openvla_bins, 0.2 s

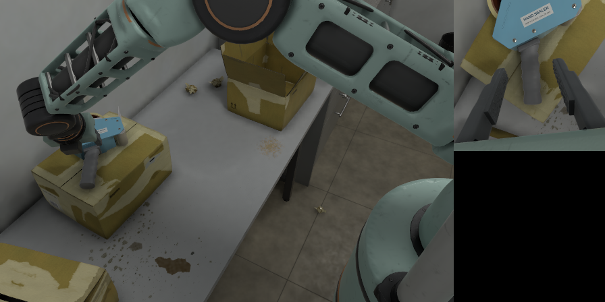R -312 -15 814, -11 24 96, 98 -14 15, 52. Camera 791, 0 -71 -70

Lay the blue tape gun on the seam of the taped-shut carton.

129 119 115 130 128 129 167
